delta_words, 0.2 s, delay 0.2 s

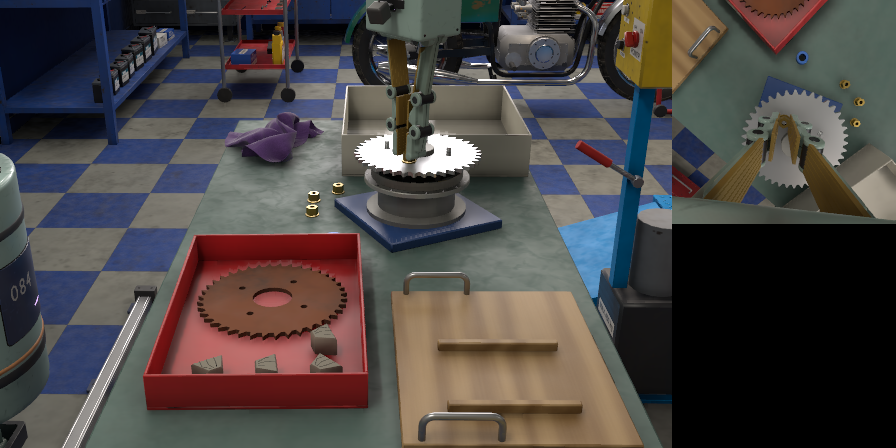R 106 414 1233, 0 100 0, -61 0 79, 16. Camera 561, 0 41 91, 100 1 0

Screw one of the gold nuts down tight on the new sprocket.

R down 1 cw 39 close 7
